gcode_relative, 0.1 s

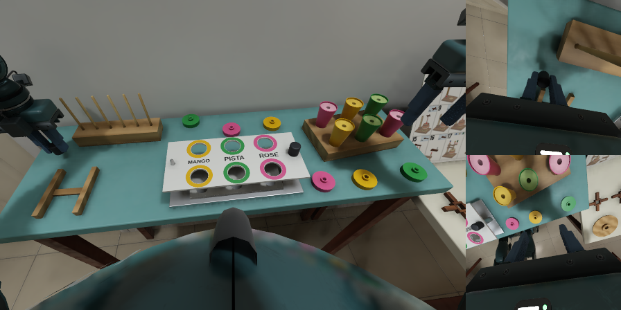R 390 -346 184, 0 0 -100, 1 -100 0, 62. L 444 435 46, 0 0 -100, 13 -99 0, 23. Base. Head 0 50. Camera 106 0 418, 64 0 -77, 0 -100 0

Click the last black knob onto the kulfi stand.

T1 G91 G1 X14.9 Y16.4 Z-9.3 A0.0 B0.4 C2.8 S62.3
T2 G91 G1 X-4.9 Y-21.6 Z8.9 A0.0 B0.0 C0.0 S0.4
